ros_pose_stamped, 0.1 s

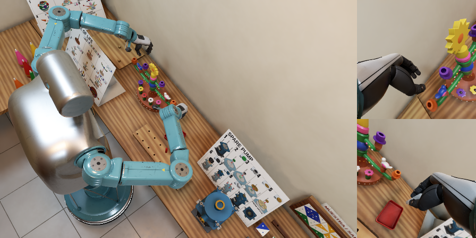R 514 -89 219, -1 1 -100, 97 26 -1, 5, tips 15 35 124, 21 55 126, 4 55 125. L 541 320 262, 0 -1 -100, -99 12 0, 29, tips 15 -25 124, 21 -69 126, 4 -69 125. Base. Camera 50 -596 1532, 31 34 -89, 85 -53 10
right_pose: {position: {x: 0.5143, y: -0.0890, z: 0.2194}, orientation: {x: -0.608, y: -0.794, z: 0.000, w: 0.006}}
right_gripper: {position: 0.0047}
right_thumb: {thumb_x: 0.0149, thumb_y: 0.0354, thumb_z: 0.1244}
right_index: {index_x: 0.0209, index_y: 0.0554, index_z: 0.1262}
right_middle: {middle_x: 0.0039, middle_y: 0.0548, middle_z: 0.1251}
left_pose: {position: {x: 0.5413, y: 0.3199, z: 0.2624}, orientation: {x: 0.662, y: -0.749, z: 0.004, w: 0.004}}
left_gripper: {position: 0.0289}
left_thumb: {thumb_x: 0.0151, thumb_y: -0.0250, thumb_z: 0.1239}
left_index: {index_x: 0.0211, index_y: -0.0688, index_z: 0.1259}
left_middle: {middle_x: 0.0036, middle_y: -0.0690, middle_z: 0.1251}
base: {forward: 0.0000, left: 0.0000, turn_left: 0.000}

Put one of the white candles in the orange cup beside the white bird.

right_pose: {position: {x: 0.5310, y: -0.0432, z: 0.2414}, orientation: {x: -0.608, y: -0.794, z: -0.002, w: 0.002}}
right_gripper: {position: 0.0000}
right_thumb: {thumb_x: 0.0159, thumb_y: 0.0404, thumb_z: 0.1231}
right_index: {index_x: 0.0205, index_y: 0.0516, index_z: 0.1248}
right_middle: {middle_x: 0.0040, middle_y: 0.0541, middle_z: 0.1248}
left_pose: {position: {x: 0.5414, y: 0.3200, z: 0.2623}, orientation: {x: 0.662, y: -0.749, z: 0.005, w: 0.004}}
left_gripper: {position: 0.0290}
left_thumb: {thumb_x: 0.0150, thumb_y: -0.0249, thumb_z: 0.1238}
left_middle: {middle_x: 0.0036, middle_y: -0.0686, middle_z: 0.1251}
